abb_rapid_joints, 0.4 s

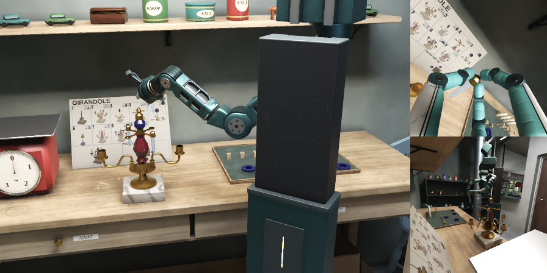R joints -106 41 86 -22 -68 105, 72 650 354, 73 61 -30, 68 -64 35, 15, tips 0 -17 153, 10 6 151, -17 10 153. Torso joints 775. Base. Camera -1200 -399 761, 79 51 -34, 53 -85 -1
MoveAbsJ [-105.5,41.3,86.3,-22.2,-68.4,104.6], vmax, fine, tool0;
g_MoveTo 15.3;
Set_thumb [0.0,-17.1,152.8];
Set_index [9.8,5.7,150.8];
Set_middle [-16.8,9.7,152.8];
Set_torso [775.4];
Set_base [0.0,0.0,0.0];

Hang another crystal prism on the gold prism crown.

MoveAbsJ [-117.9,42.2,86.3,-32.6,-62.7,108.7], vmax, fine, tool0;
g_MoveTo 0.1;
Set_thumb [0.0,-13.7,151.5];
Set_index [9.6,5.8,150.8];
Set_middle [-10.3,7.7,150.8];
